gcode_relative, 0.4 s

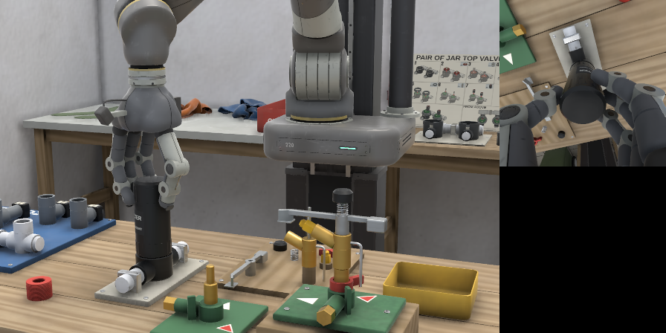R 592 -134 156, 0 0 -100, -39 -92 0, 53, tips 0 -39 176, 30 20 177, 0 37 178, -30 22 178. Camera 1680 458 456, -91 -35 -21, -36 93 -1

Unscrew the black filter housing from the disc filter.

G91 G1 X-0.7 Y0.3 Z0.5 A0.2 B0.1 C45.0 S38.3
